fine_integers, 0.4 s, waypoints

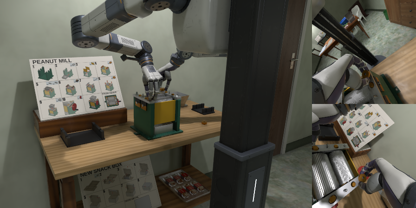R 479 -84 977, -1 1 -100, 84 54 0, 20, tips 14 30 124, 24 64 126, 6 66 125, -10 43 56, -22 42 51. L 356 69 979, 0 -1 -100, 100 -6 0, 20, tips 14 -29 124, 25 -64 126, 7 -65 125, -10 -43 56, -22 -42 51. Base. Camera -586 644 1261, 81 -52 -28, -54 -84 1
47881,-8353,97732,-15011,-27409,-98,2039,1398,2956,12411,2417,6411,12554,603,6580,12503,-999,4301,5566,-2183,4167,5078,35583,6898,97873,22857,21482,-85,2025,1396,-2948,12400,2471,-6430,12560,656,-6515,12550,-983,-4266,5606,-2175,-4153,5089,0,0,0

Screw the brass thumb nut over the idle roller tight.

47746,-8294,97785,-10304,-29657,-50,3027,1378,2364,12427,2431,6864,12582,612,7025,12519,-1011,4329,5546,-2145,4166,5078,35656,7000,97917,19206,24853,-33,3066,1460,-2491,12419,2495,-7037,12581,650,-7090,12573,-990,-4123,5602,-2103,-4071,5152,-4,-6,-1
